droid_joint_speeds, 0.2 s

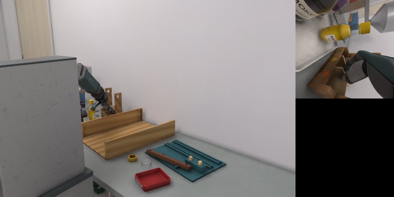R joints 65 74 51 2 -50, 394 -743 60, -24 -57 -79, 89 -45 5, 1, tips 15 36 125, 24 51 126, 6 53 124. Torso joints 642. Base. Camera -721 308 555, 60 -76 -26, -79 -62 0

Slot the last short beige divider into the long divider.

[0.00, 0.04, 0.00, -0.03, 0.00, 1.00, 0.000, 0.000, 0.000, 0.000, 0.000, 0.000, 0.000, 0.000, 0.000, 0.000, 0.000, 0.000, 0.00]
